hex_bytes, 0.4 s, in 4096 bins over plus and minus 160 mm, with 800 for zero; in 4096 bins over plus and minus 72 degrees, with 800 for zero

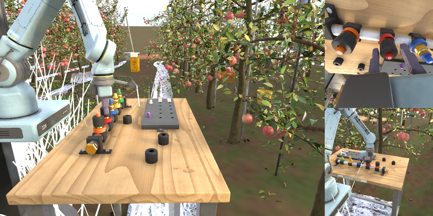R -190 214 656, 0 100 0, -38 0 93, 44. Camera 1155, 0 30 95, 100 0 0

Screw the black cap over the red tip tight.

7498558028007FF2C063B
